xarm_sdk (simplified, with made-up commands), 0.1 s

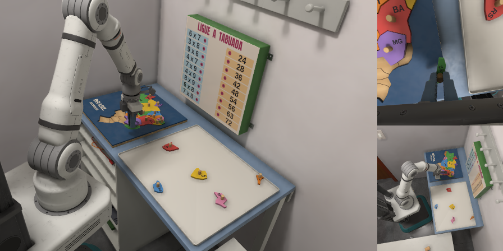R 475 101 845, 0 -1 -100, -40 -92 1, 10. Camera -298 -617 1580, 71 41 -57, 56 -82 10
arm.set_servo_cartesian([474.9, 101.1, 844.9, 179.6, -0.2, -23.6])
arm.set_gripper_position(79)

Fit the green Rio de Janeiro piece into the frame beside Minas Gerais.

arm.set_servo_cartesian([512.4, 139.5, 834.7, 180.0, -0.1, -28.1])
arm.set_gripper_position(0)
